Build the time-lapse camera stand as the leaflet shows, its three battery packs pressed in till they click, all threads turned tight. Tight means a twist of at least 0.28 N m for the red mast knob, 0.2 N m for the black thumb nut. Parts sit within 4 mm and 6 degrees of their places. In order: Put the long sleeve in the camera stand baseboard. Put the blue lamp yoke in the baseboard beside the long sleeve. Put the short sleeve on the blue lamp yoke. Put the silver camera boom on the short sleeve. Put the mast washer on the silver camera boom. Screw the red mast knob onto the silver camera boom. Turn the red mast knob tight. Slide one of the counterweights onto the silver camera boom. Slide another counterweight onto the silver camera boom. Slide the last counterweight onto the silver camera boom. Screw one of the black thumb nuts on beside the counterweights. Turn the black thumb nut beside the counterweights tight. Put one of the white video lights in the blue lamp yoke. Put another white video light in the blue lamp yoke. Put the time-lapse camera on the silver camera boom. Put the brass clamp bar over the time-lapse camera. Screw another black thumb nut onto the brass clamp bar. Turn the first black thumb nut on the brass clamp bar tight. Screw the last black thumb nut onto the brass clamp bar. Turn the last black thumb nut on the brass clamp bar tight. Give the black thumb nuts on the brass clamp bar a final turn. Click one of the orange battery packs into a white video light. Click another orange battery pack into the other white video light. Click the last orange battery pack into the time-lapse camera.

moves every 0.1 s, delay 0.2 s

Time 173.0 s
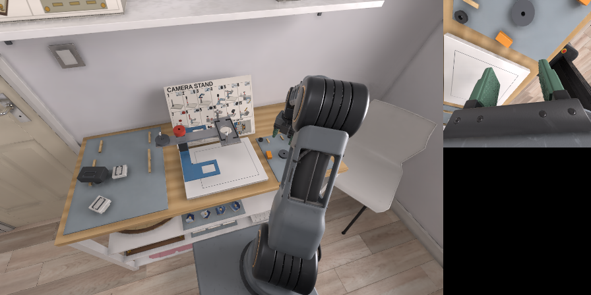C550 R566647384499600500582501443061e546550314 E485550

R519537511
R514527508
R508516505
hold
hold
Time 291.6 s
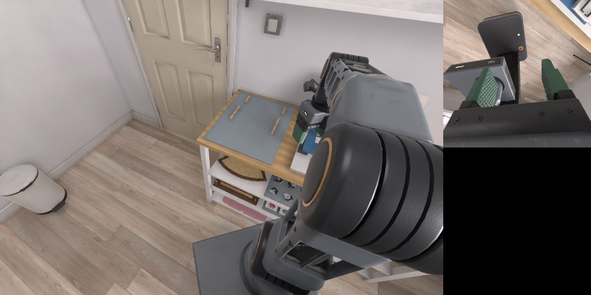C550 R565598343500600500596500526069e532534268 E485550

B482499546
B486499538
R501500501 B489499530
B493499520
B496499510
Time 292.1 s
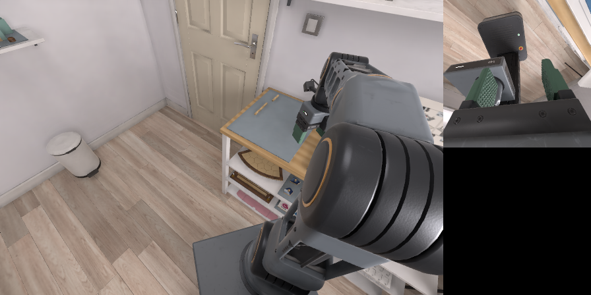C550 R565598343500600500596500526069e532534267 E485550

B496499503
R500500500 B490499501
B481499500
B471499498
B462500495
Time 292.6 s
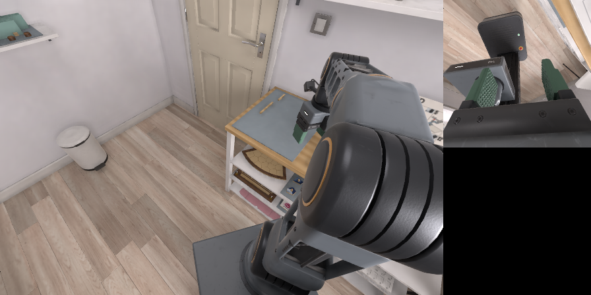C550 R565599343500600500596500526069e532534267 E485550

B454500494
B447500496
B441500498
B436500497
B433500497
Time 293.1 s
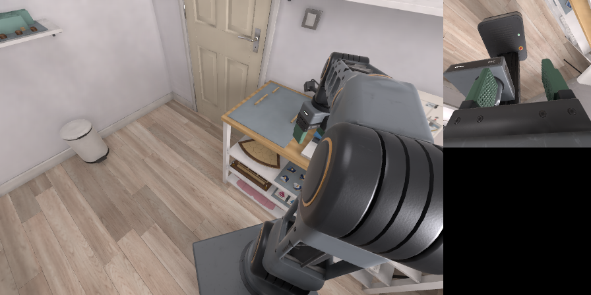C550 R565598343500600500596500526069e531534269 E485550

B431501497
B431501497
B433501499
B435500500
B439500500
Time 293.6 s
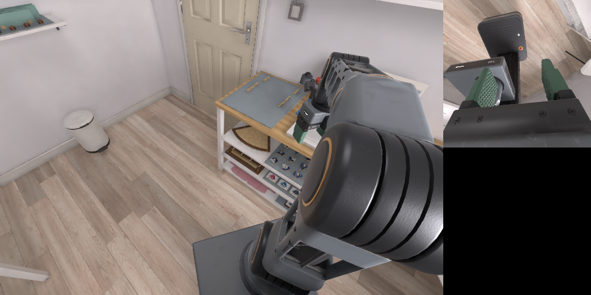C550 R565598343500600500596500526069e531534270 E485550

B445501500
B452501499
B459500501
B468500502
B478500501
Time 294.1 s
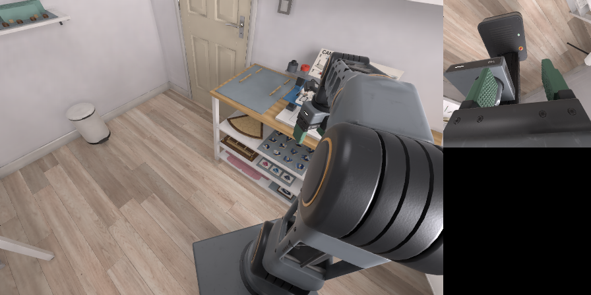C550 R565598343500600500596500526069e532534268 E485550

B488500500
B498500499
B507500493
B515500484
B522500473
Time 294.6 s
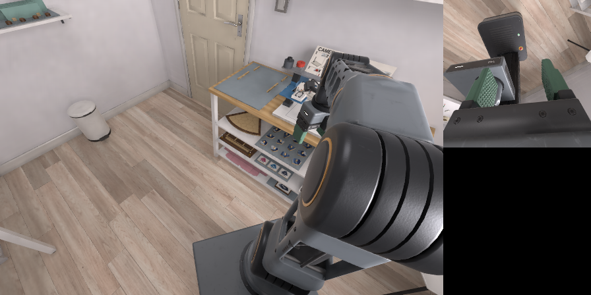C550 R565598343500600500596500526069e532534266 E485550

R501500500 B530499463
B537499454
B543498447
R500500501500501500500 B549498440
B554497433
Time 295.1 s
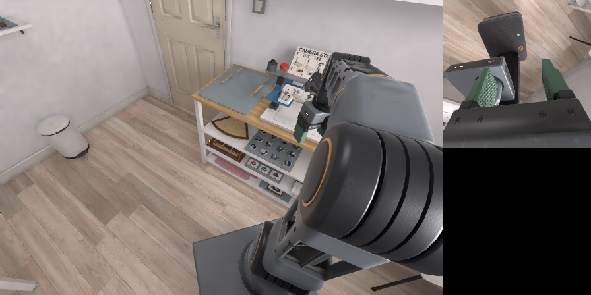C550 R565598343500600500596500526069e533534264 E485550

B558497428
R501501500 B561496424
B564496421
B565495419
B565495419
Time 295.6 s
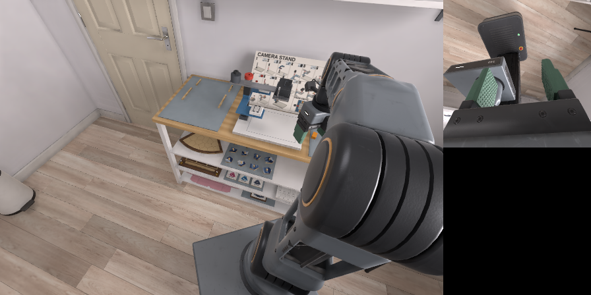C550 R565598343500600500597500525069e533534263 E485550

B564495421
B562496425
B559496428
B555496432
B551497437
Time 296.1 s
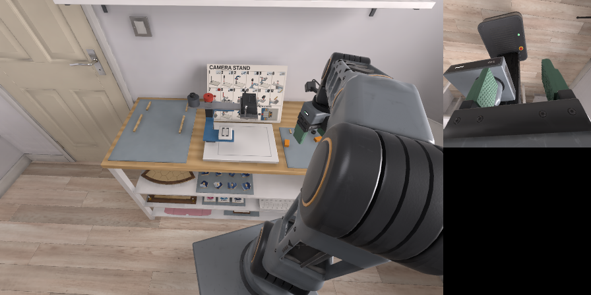C550 R565599343500600500597500525069e533534263 E485550

B545497446
B539498453
B532498461
R500499500 B525499471
B517499480
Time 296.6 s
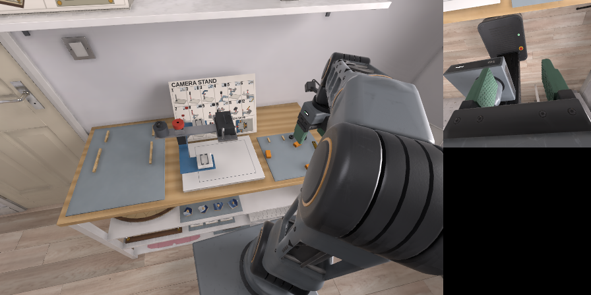C550 R565599343500600500597500525069e533534264 E485550

B509499490
R499500499
hold
hold
hold
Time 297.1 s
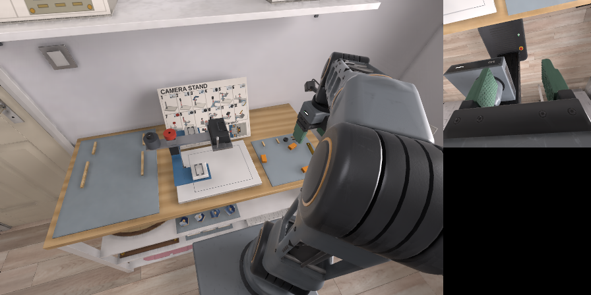C550 R565598343500600500597500525069e532534266 E485550

R505506503500500500463 B500500500
R510514507500501500500
R518525514500502500500
R525533519500502500500
R530538521500503500500
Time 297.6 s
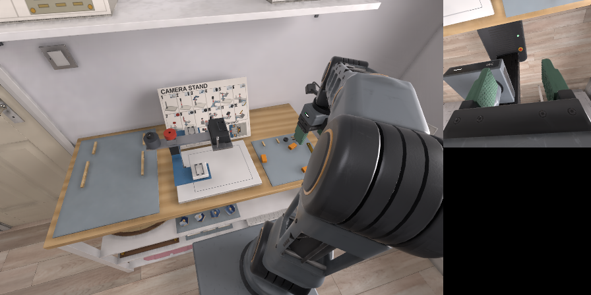C550 R568603346500600500597500525069e533534269 E485550

R531540522500503500500
R531541523500503499500
R532542523501503499500
R532542523
R531541523501502500500
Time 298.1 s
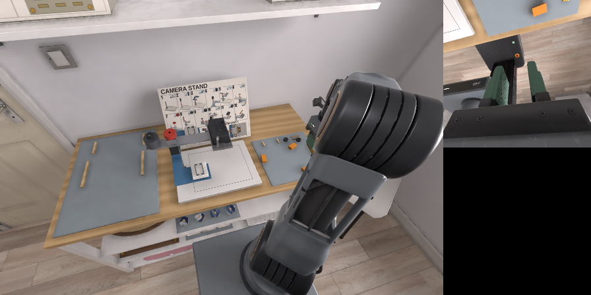C550 R584624357500600499598500520032e544538288 E485550

R531541523500503500500
R532541523500503499500
R532542523501503499500
R531541523501503500500
R530540522500503500500
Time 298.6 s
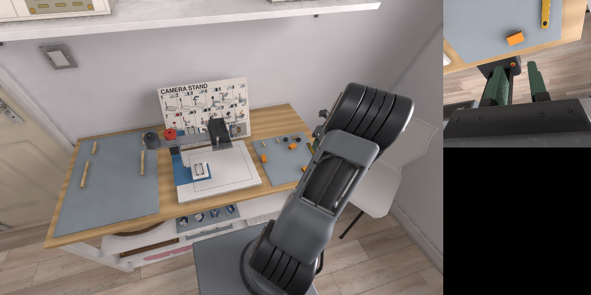C550 R601647370500600499599500515032e559550308 E485550

R529537520500502499500
R522528516501501499500
R514517511501501499500
R507508505
hold
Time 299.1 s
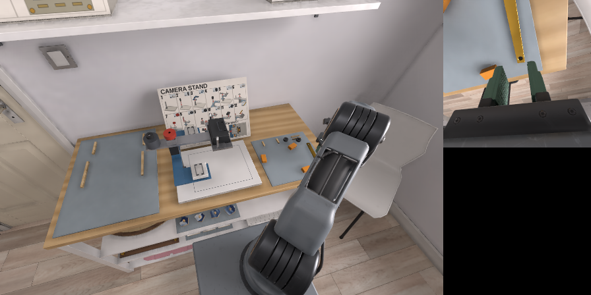C550 R615665380500600499599501511032e572570321 E485550

hold
hold
R499505500
R499511500
R498520500
R498525499
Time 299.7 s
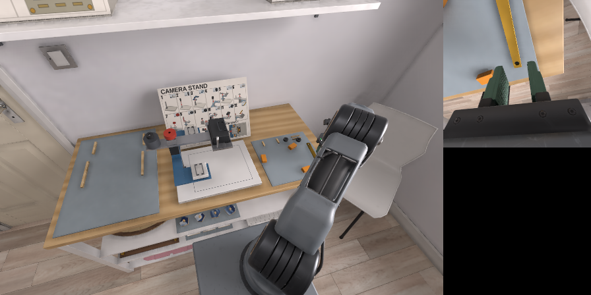C550 R616667380500600500599500511032e573572322 E485550

R499524499
R499520499
R500513500
R500506500
R500502500
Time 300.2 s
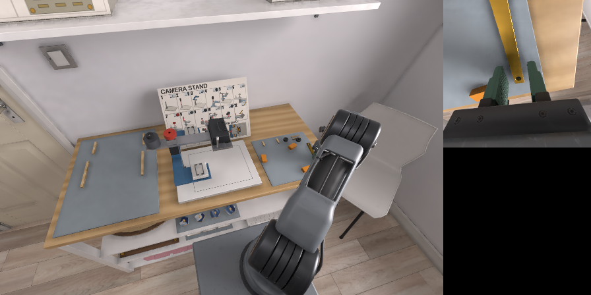C550 R615679380500600500599500511032e575578325 E485550

hold
hold
hold
R500500500500500501468
hold
hold
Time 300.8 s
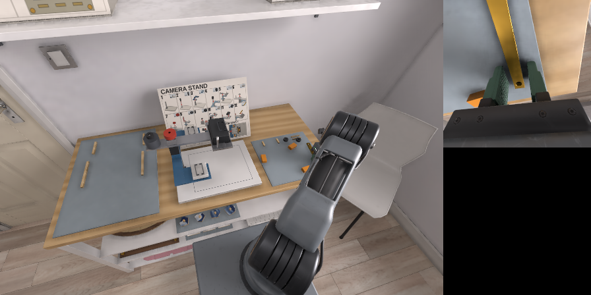C550 R615681380500600500599500511032e575579325 E485550

hold
hold
hold
hold
hold
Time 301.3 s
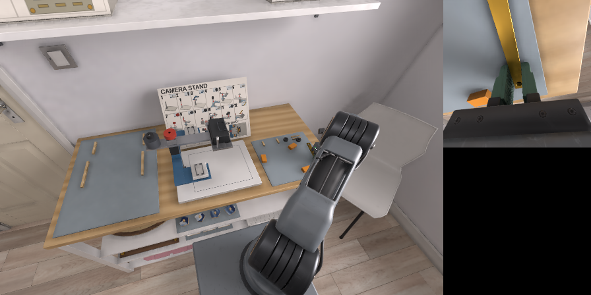C550 R615681380499600500599501511016e575579325 E485550

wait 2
R499494500
R498487500
R491478499
R483470497
R473465495500499500500
R465463494500498500500
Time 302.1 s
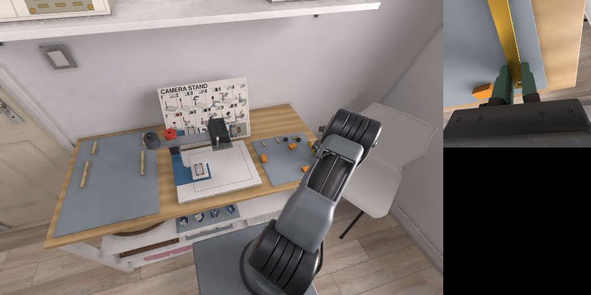C550 R613676380499600500599501511015e573575324 E485550

R462463493500498500500
R460463493
R460463493500499500500
R460463493500498500500
R460463492500498501500
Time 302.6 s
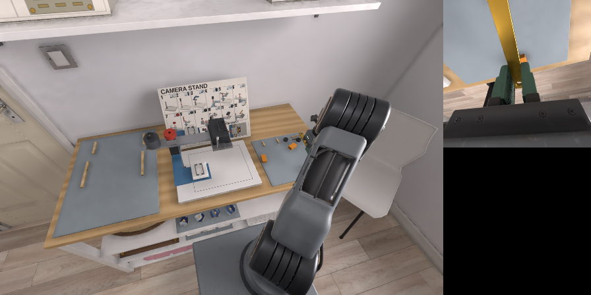C550 R595656377500600500599500513015e561557316 E485550

R460463492
R460463493500499501500
R460463493499498500500
R460463493499498500500
R460463493
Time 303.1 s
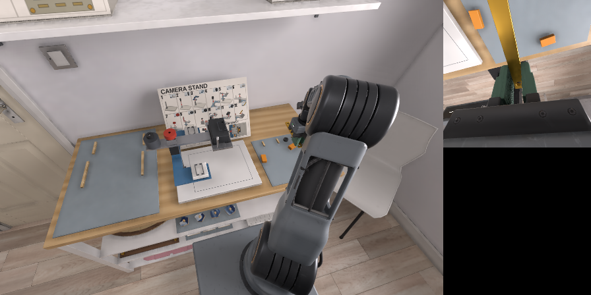C550 R574636373500600501599500516015e547544303 E485550

R460463494500499501500
R460463494500498501500
R460463493
R459466493500499500500
R456473493500498500500
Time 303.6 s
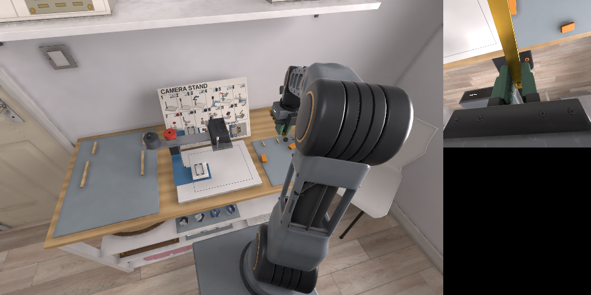C550 R552616369500600500598500519015e537537290 E485550

R453481493
R450489492500498501500
R447496491
R446499491500499501500
R447500491500499500500
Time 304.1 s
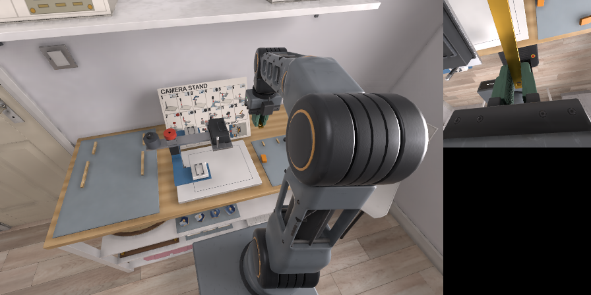C550 R528604364501600501598499522015e532535281 E485550

R452502492500498500500
R459505493
R472507496
R484507498
hold
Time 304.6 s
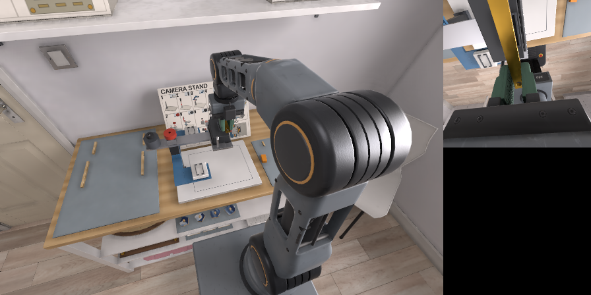C550 R502604359501600501597499524015e529535281 E485550

R499501500
hold
hold
R498502500
R496504500500500501500
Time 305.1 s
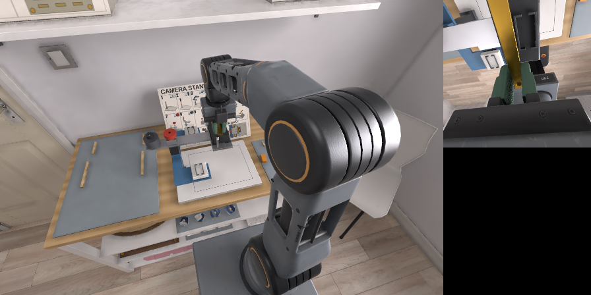C550 R498606359500600501597500524015e528535282 E485550

R496507499
R496508499500501501500
R497508499
R499507500
R500505500
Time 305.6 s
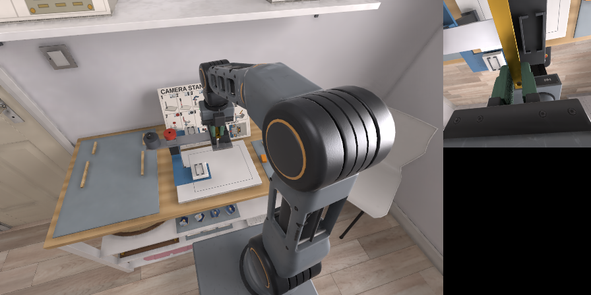C550 R496610358499600500597501523015e527536283 E485550

R500503500
hold
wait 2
R500501500
R500502500
R500503500
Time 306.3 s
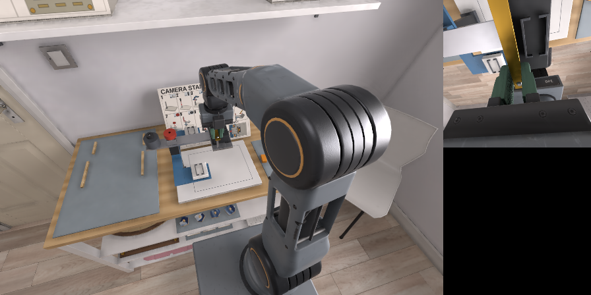C550 R495612358499600500597501523015e527536283 E485550

R500504500
R500504500
hold
R500501500
hold
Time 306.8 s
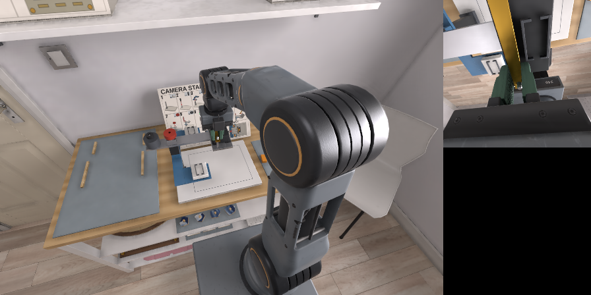C550 R495614358499600500597501523015e526536284 E485550

hold
R500500500500500500512
hold
hold
hold
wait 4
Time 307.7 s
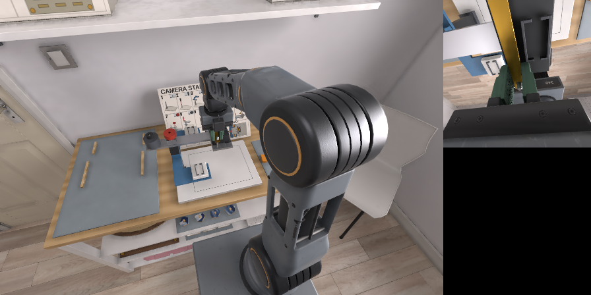C550 R495614358499600500597501523020e526536284 E485550

R501499500
R501495500
R501489500
R507482500500497500500
R516477500500493500500
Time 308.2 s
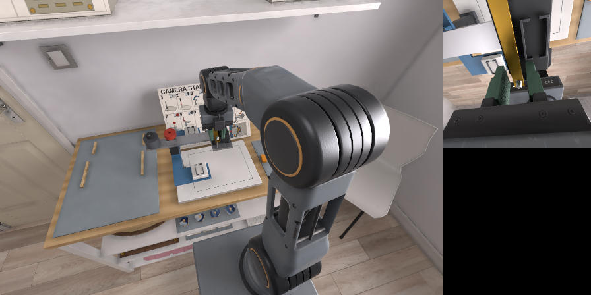C550 R496613358499600500597501523027e527536284 E485550

R528478502500488500500
R538483505500484500500
R545490509500481500500
R547496514500480500500
R545505519500480500500
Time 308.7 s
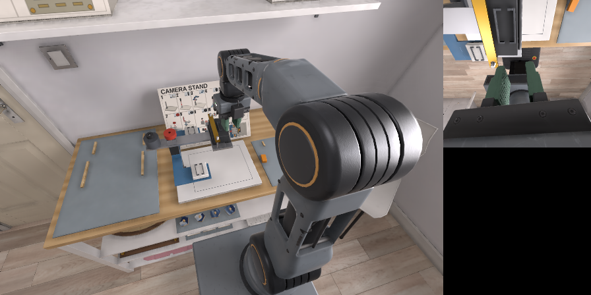C550 R509602360499600500590501543027e530535279 E485550

R542514523500480500500
R538523525501479499500
R534530526501479499500
R531534526500479500500
R531536526500480500500
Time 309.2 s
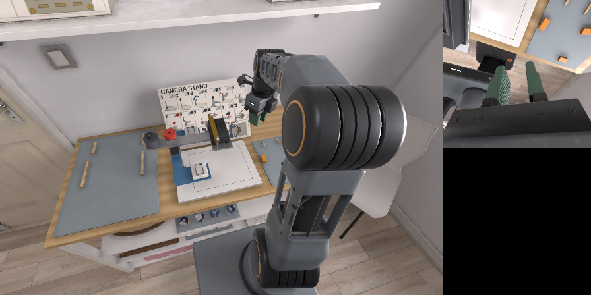C550 R532609371499600500568501574027e533536287 E485550

R531536526501480500500
R531536527501479500500
R531536527501479499500
R531536526501480499500
R530536526501480500500
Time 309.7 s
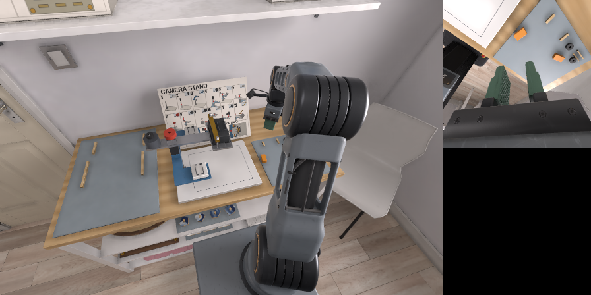C550 R549627385499600499535501594027e538544306 E485550

R531536527501479500500
R531536527501479500500
R530536526501480500500
R530537526501480500500
R531536527501480499500
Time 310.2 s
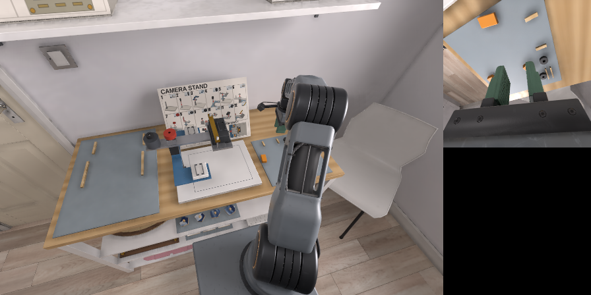C550 R566646399499600499497501600027e546558323 E485550

R529534526501480499500
R526532523501482500500
R520525517501487500500
R513516511501492500500
R505508506501496500500
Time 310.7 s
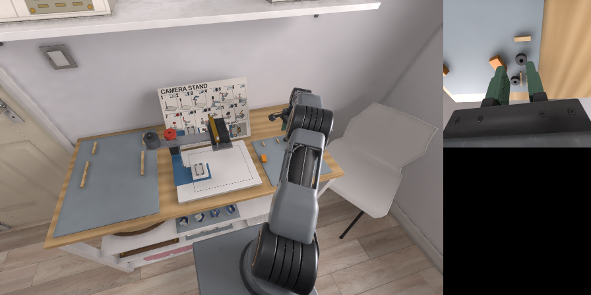C550 R581664412499600499462500593027e556581336 E485550

R501503502
hold
hold
R500500500500500499513
hold
